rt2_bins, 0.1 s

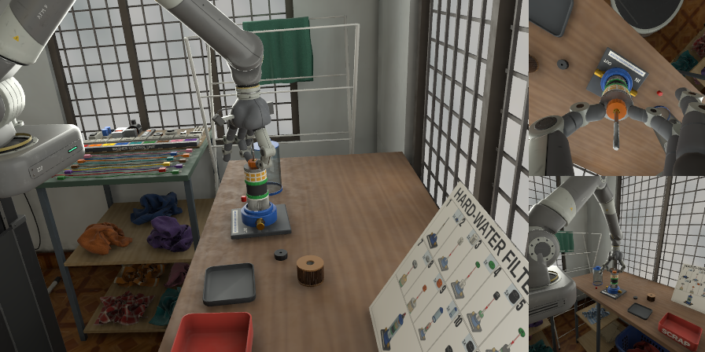R 574 239 1015, 0 0 -100, -68 74 0, 33, tips 0 -29 158, 30 103 172, 0 27 160, -30 105 171. Base. Camera 844 -839 1437, -21 90 -38, 98 19 -8

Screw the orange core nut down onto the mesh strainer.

0 128 128 128 128 128 138 200 128 128 128 128 132 126 128 128 128 128 131 126 128 128 128
